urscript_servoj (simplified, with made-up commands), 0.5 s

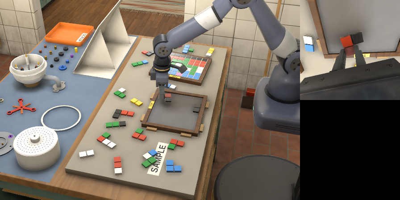R joints -18 47 75 0 58 4, 548 163 78, 0 0 -100, -25 97 0, 25. Torso joints 501. Base. Camera 261 1429 1035, 20 -77 -61, -97 -26 0
servoj([-0.3214, 0.8216, 1.3117, 0.0012, 1.0103, 0.0694])
rq_move(198)
set_torso([0.501])
set_base([0.000, 0.000, 0.0000])

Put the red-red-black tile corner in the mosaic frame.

servoj([-0.4967, 0.7361, 1.4750, 0.0069, 0.9390, -0.6258])
rq_move(206)
set_base([0.000, 0.000, 0.0002])
